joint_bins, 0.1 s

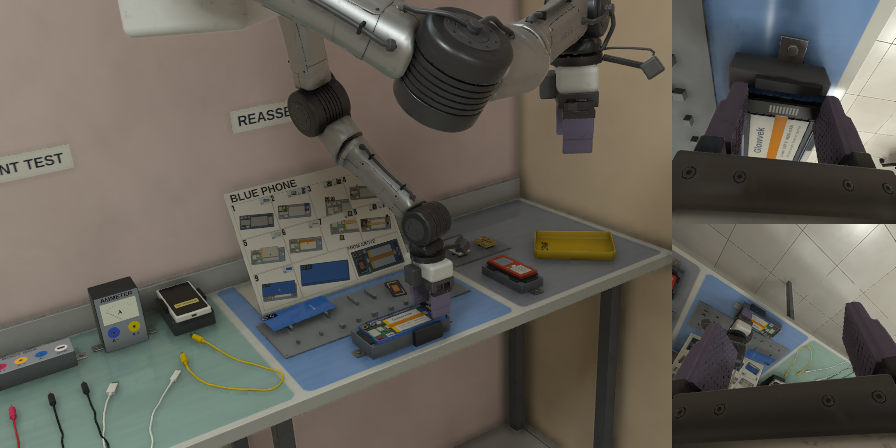R joints 56 12 -71 86 56 -97 66, 508 3 442, 0 0 -100, 0 -100 0, 94. L joints -2 18 -39 68 15 -56 72, 267 205 52, 0 0 -100, 65 -76 0, 58. Torso joints 737. Camera 398 -1025 721, -23 90 -36, 97 20 -10

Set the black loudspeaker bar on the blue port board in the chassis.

128 128 128 128 128 128 128 255 128 128 128 127 128 128 128 147 128
